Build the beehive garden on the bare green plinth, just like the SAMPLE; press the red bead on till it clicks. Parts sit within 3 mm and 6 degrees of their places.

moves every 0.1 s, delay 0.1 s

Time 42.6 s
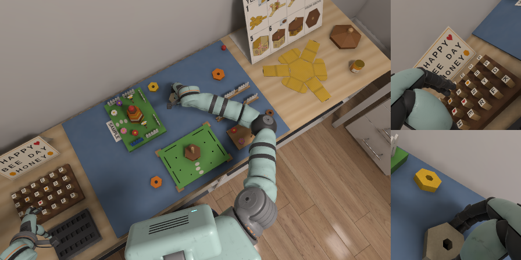C571 R476769382483598495475500597051t513505605i520568606m506568605e558727331 L373732252500600500552500415081t513510603i518411604m503411605e390662162

R501497498t501513499
R502485494500497499500t501514498i499492499m500491498
R504472489500493500500t500514499m500492499
R506470481500489500500
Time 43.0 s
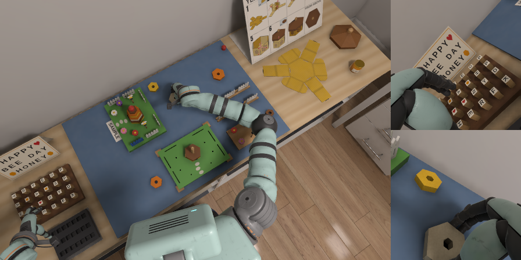C571 R476767381484599495473501596048t513507605i520567605m505567605e559726331 L373732252500600500552500415081t513510603i518411604m503411605e390662162

R508473474500485500500
R509478471499482500500
R509482471499482500500
R509484472499482500500
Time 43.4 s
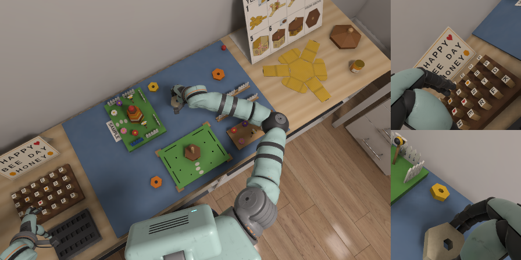C571 R479756370485599492453500588047t513507605i520567605m505567605e568720329 L373732252500600500552500415081t513510603i518411604m503411605e390662162

R508484472499482500500
R508485471499482500500
R509485471499482500500
R509485471499482500500
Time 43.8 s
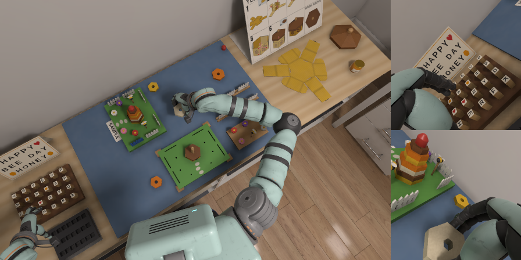C571 R483749358488599488431500573047t512507605i520567605m505567605e576715327 L373732252500600500552500415081t513510603i518411604m503411605e390662162

R509485471499482500500
R508485471499482500500
R508485470499482500500
R508485470499482500500
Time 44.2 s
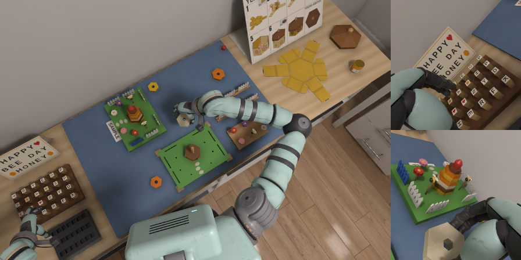C571 R486743345492599485414501552047t512507605i520567605m505567605e582710324 L373732252500600500552500415081t513510603i518411604m503411605e390662162

R508485471499482500500
R509486471499482500500
R509487471499482500500
R509490471499482500500
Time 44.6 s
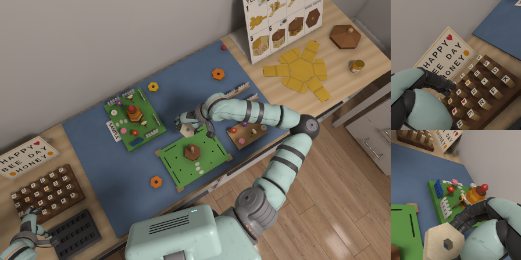C571 R490738332496599483404501527047t512507605i520567605m505567605e586705321 L373732252500600500552500415081t513510603i518411604m503411605e390662162

R508495471499483500500
R507505477499486500500
R505514484500490500500
R503511491499495500500
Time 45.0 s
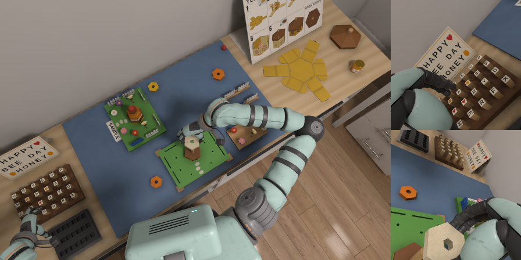C571 R493737321501598483400501502047t512507605i520567605m505567605e588704319 L373732252500600500552500415081t513510603i518411604m503411605e390662162

hold
hold
hold
R499504498501500500500
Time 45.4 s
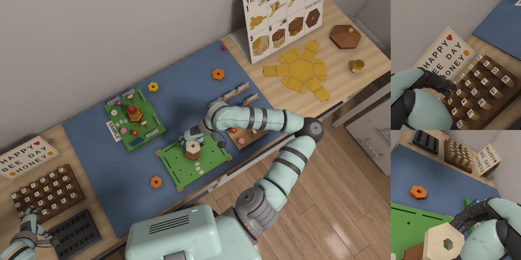C571 R494740318501598482400501498047t512507605i520567605m505567605e588706319 L373732252500600500552500415081t513510603i518411604m503411605e390662162

R498510498502501500500
R499514498502501500500
R500516499
R501523499
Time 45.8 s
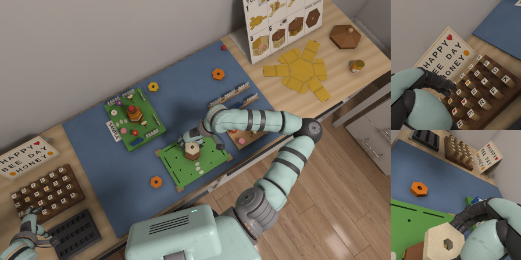C571 R493744318501599484400501499047t512507605i520567605m505567605e588708319 L373732252500600500552500415081t513510603i518411604m503411605e390662162

R501530499
R501527499
R501520499
R501510499
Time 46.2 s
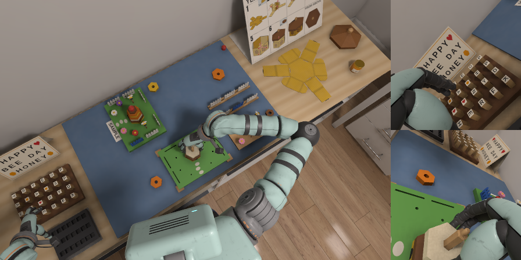C571 R493756318501599484400501499047t512507605i520567605m505567605e588715318 L373732252500600500552500415081t513510603i518411604m503411605e390662162

hold
hold
hold
Rt501511499i500495500m500495499
Rt500504500i500498500m500498500
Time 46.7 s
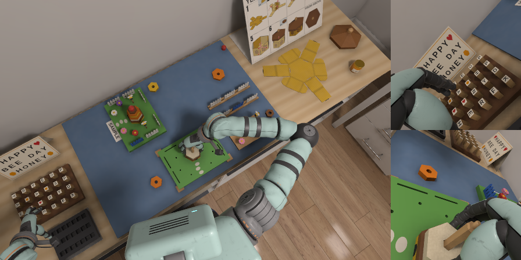C571 R493759318501599484400501499048t513506604i520567605m506567605e588717318 L373732252500600500552500415081t513510603i518411604m503411605e390662162

Rt500499500i500501500m500501500
Rt500499500i500501500
Rt500498500i500502500m500502500
Rt500498500i500503500m500503500
Rt500495500i500507500m500508500
Rt500495500i500508500m500509500
Rt500498500
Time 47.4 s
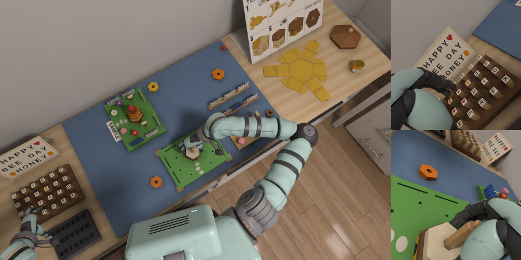C571 R493759318501599484400501499056t512503605i520571605m506571605e588717318 L373732252500600500552500415081t513510603i518411604m503411605e390662162

hold
R500497499
R500487499i500501500
R501476499
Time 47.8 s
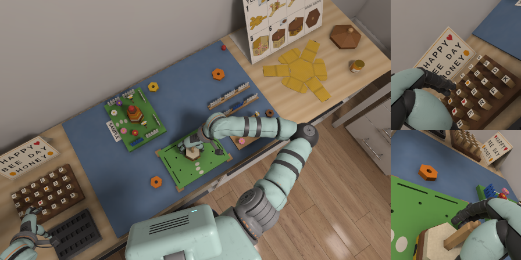C571 R493759318501599484400501499064t512500605i520577605m506578605e588716318 L373732252500600500552500415081t513510603i518411604m503411605e390662162

R501471500
R501470502500501500500
R506472517501505500500
R512477533501509500500
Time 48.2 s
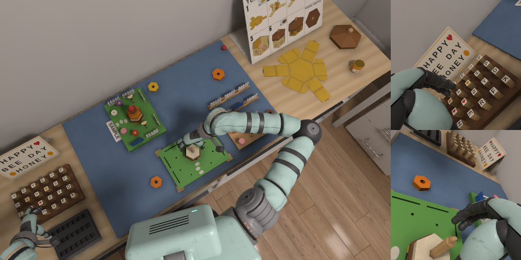C571 R493748319501599484400501500064t512501605i520577605m506578605e588709319 L373732252500600500552500415081t513510603i518411604m503411605e390662162

R515488543502511500500e508494494
R517500548503513500500e506501495
R518506550503514500500e503502497
R518507550503514499500e501502499
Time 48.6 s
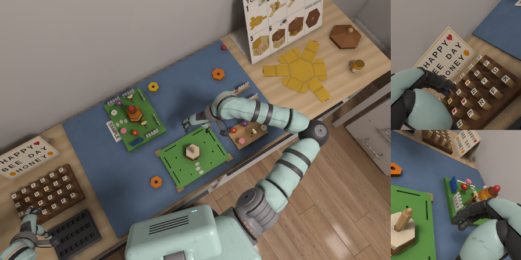C571 R499742337499599487401501516064t512501605i520577605m506578605e592705316 L373732252500600500552500415081t513510603i518411604m503411605e390662162

R517507549503514499500
R517507549504513499500
R517508550504513499500
R517508550504514499500
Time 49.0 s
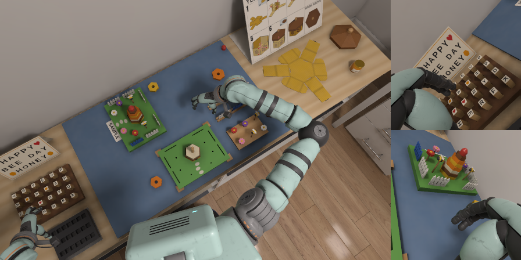C571 R507746359497600491407501536064t512501605i520577605m506578605e591706316 L373732252500600500552500415081t513510603i518411604m503411605e390662162

R517508550504514498500
R517507549503514498500
R516507549503514498500
R516508549504514498500
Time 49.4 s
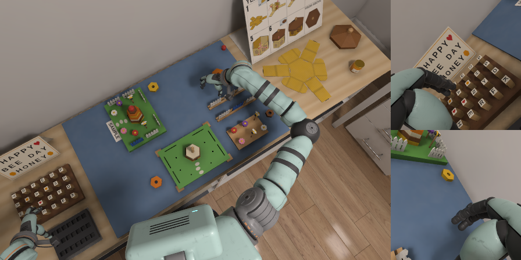C571 R515749382497600494416501555064t512501605i520577605m506578605e586711320 L373732252500600500552500415081t513510603i518411604m503411605e390662162

R516511549504514498500
R515516546504513497500
R511522534503510497500
R507526520502506498500
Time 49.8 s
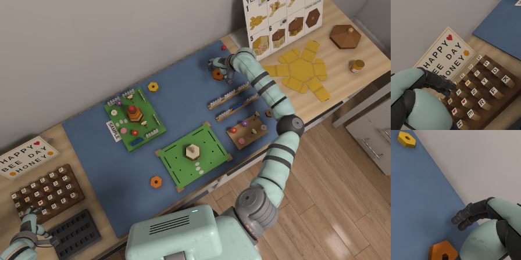C571 R522755404499600498429501570064t512501605i520577605m506578605e576716326 L373732252500600500552500415081t513510603i518411604m503411605e390662162

R503517509502503499500
R501505502
R500500499
hold
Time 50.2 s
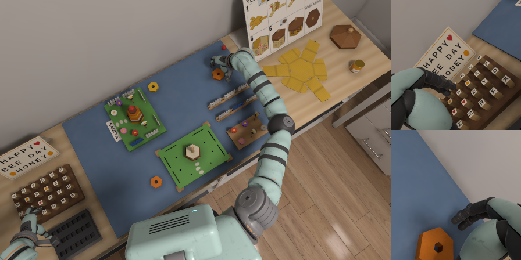C571 R524762410500600499433501574064t512501605i520577605m506578605e571720328 L373732252500600500552500415081t513510603i518411604m503411605e390662162

hold
hold
R500505500t500501500m500499500
R500512500
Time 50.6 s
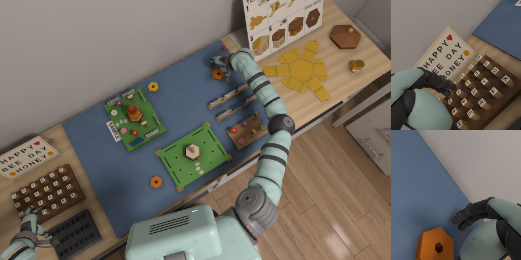C571 R524762410501600500433501574064t512501605i520577605m506578605e571720328 L373732252500600500552500415081t513510603i518411604m503411605e390662162

R500514500
R500513499
R500507499
hold
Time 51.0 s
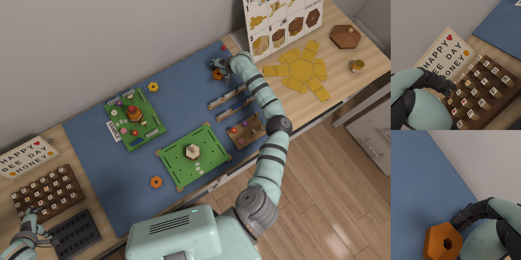C571 R524769410501600500433501574063t513501605i520577605m506577605e570723327 L373732252500600500552500415081t513510603i518411604m503411605e390662162

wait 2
Rm500501501
Rt500505500i500495500m500495500
hold
Rt500505500i500495500m500495500
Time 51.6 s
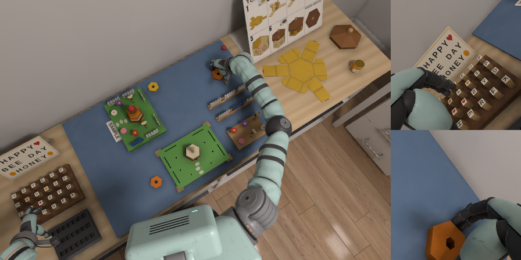C571 R524769410501600500433501574059t513504605i520575605m506575605e570724327 L373732252500600500552500415081t513510603i518411604m503411605e390662162

Rt500505500i500495500m500495500
Rt500504500i500495500m500495500
Rt500504500i500495500m500495500
Rt500502500i500499500m500499500
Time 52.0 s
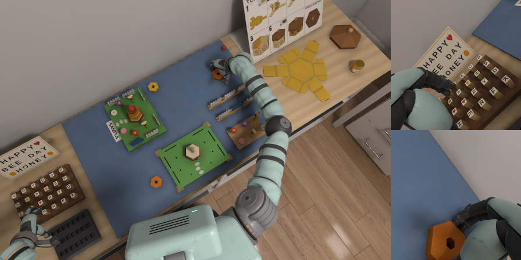C571 R524769410501600500433501574050t513507605i520570605m506570605e570724327 L373732252500600500552500415081t513510603i518411604m503411605e390662162

Rt500507500i500498500m500498500
Rt501513499i500495500m500495499
Rt501515499i499494500m500494499
R500491495i499492500m500493499
R498477489500498500500t501514498i499492499m500492499
R494469479500495500500
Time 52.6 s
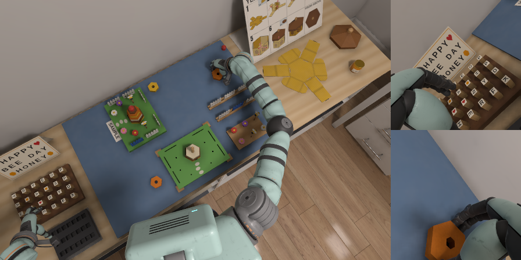C571 R524768410501600500433501574048t513509605i520569606m506569605e571723327 L373732252500600500552500415081t513510603i518411604m503411605e390662162

R490471465500491500500
R487475455500488500500
R486480452499487501500
R485483451498487501500
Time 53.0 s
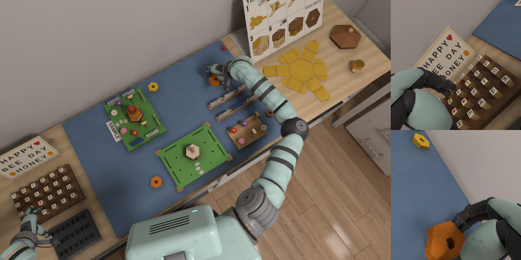C571 R518755394501600501423500564047t513509604i520569605m506569605e581717323 L373732252500600500552500415081t513510603i518411604m503411605e390662162

R485484451498487500500
R485483451499486500500
R485483450499486500500
R485484450498487500500
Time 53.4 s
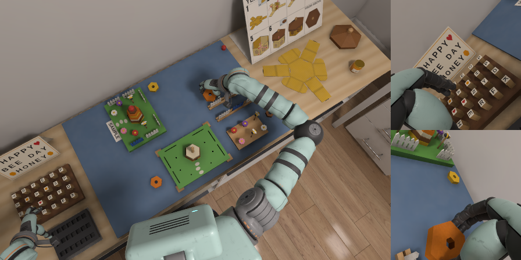C571 R512749372501600501412500547047t513509604i520569605m506569605e589710318 L373732252500600500552500415081t513510603i518411604m503411605e390662162

R485484450498487500500
R485483451499487500500
R485484451499487501500
R485484451499486501500
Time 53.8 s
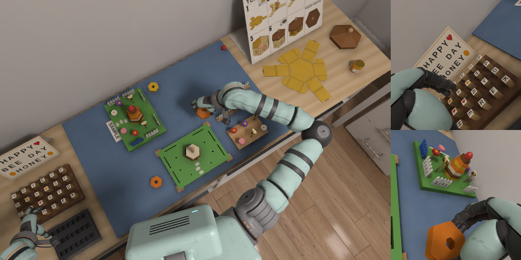C571 R505742351502600501404501529047t513509604i520569605m506569605e593703315 L373732252500600500552500415081t513510603i518411604m503411605e390662162

R485483450499486500500
R485485450499487500500
R485488450498487500500
R487498457498488500500
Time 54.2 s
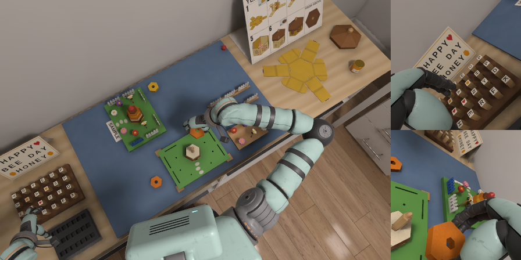C571 R498736329502600501400501509047t513509604i520569605m506569605e592699315 L373732252500600500552500415081t513510603i518411604m503411605e390662162

R491512469499491500500
R495515481499495501500
hold
R500500498
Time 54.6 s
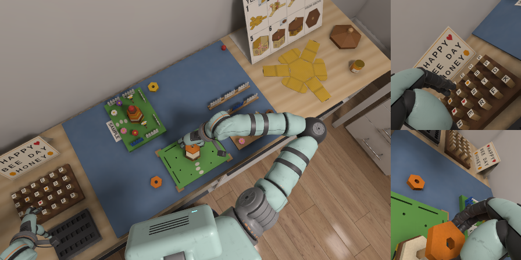C571 R494741318501600500400501498047t513509604i520569605m506569605e589704318 L373732252500600500552500415081t513510603i518411604m503411605e390662162

hold
R501499499
hold
hold
R500504499501499500500
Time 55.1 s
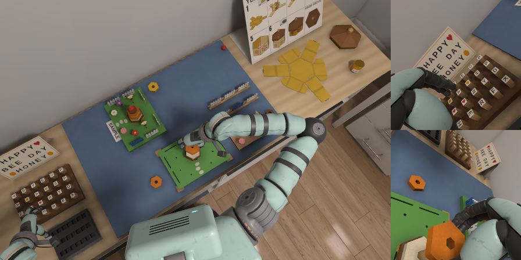C571 R494741318501600500400501498047t513509604i520569605m506569605e589704318 L373732252500600500552500415081t513510603i518411604m503411605e390662162

R500509499502499501500
R501510499
R501512499
R501520500
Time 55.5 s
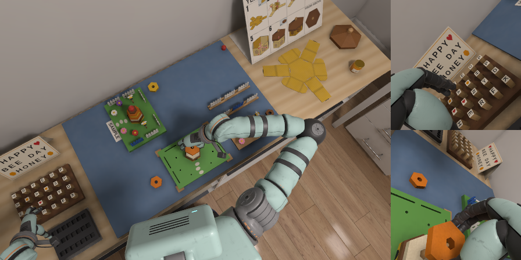C571 R494744318500600501400500497047t513509604i520569605m506569605e590706318 L373732252500600500552500415081t513510603i518411604m503411605e390662162

R501525500
R501522499
R501516499
R500508499
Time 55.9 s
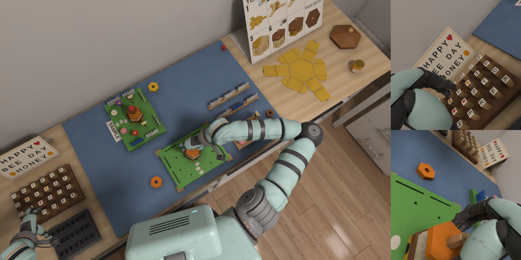C571 R494754318500600501400500497047t513509604i520568605m506569605e590712317 L373732252500600500552500415081t513510603i518411604m503411605e390662162

hold
hold
hold
Rt500508500i500497500m500497500
Rt500501500i500500501m500500501
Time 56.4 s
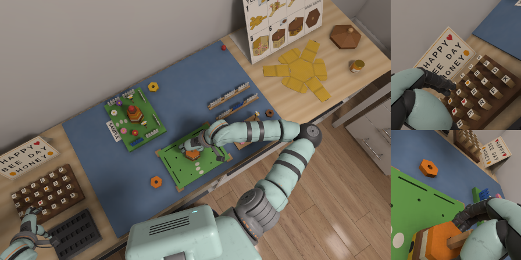C571 R494757318500600502400500497049t513507604i520569606m506569606e590714317 L373732252500600500552500415081t513510603i518411604m503411605e390662162

Rt500499500i500501500m500501500
Rt500499500i500502500m500502500
Rt500498500i500502499m500502499
Rt500497500i500503500m500503500
Rt500494500i500507500m500507500
Rt500495500
Rt500497500
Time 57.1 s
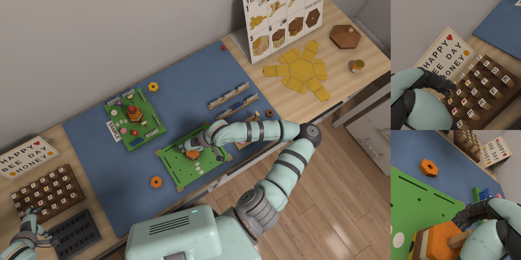C571 R494757318500600502400500497060t513503604i520575605m506575605e590714317 L373732252500600500552500415081t513510603i518411604m503411605e390662162

hold
R501492499
R501481499
R499472502
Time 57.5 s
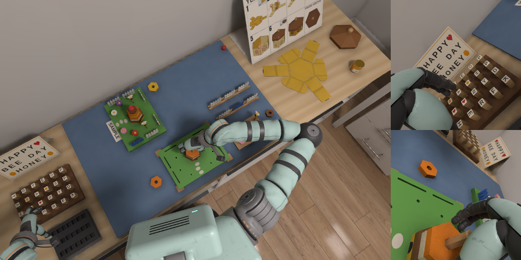C571 R494754318500600502400500497064t513501604i520577605m506577605e590713317 L373732252500600500552500415081t513510603i518411604m503411605e390662162

R496467506500502500500
R490473517500505500500
R481485533499508500500
R476496543499510500500
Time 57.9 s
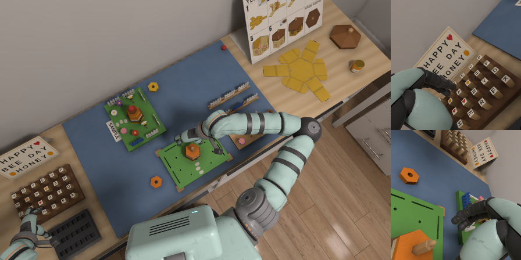C571 R491743322500600502400500501064t513501604i520577605m506577605e587707320 L373732252500600500552500415081t513510603i518411604m503411605e390662162

R475503545500511500500
R475506544501512500500
R475507544502512501500
R475508545502512501500
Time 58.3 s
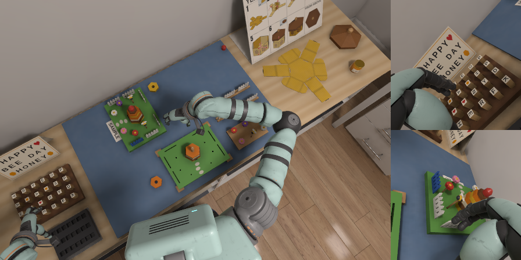C571 R479745344501600500402501519064t513501604i520577605m506577605e574713327 L373732252500600500552500415081t513510603i518411604m503411605e390662162

R474508545501512500500
R474508545501512500500
R475508545501511501500
R475508544502511501500
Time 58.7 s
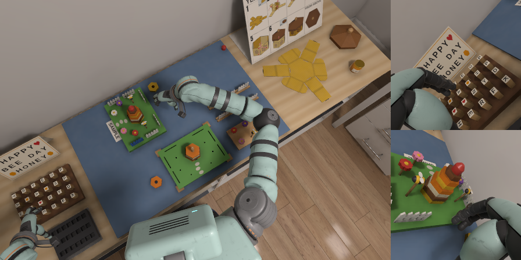C571 R467748365501600499407502536064t513501604i520577605m506577605e559718333 L373732252500600500552500415081t513510603i518411604m503411605e390662162

R475507544502512501500
R475509545502512501500
R475513544502512500500
R480520536502510500500
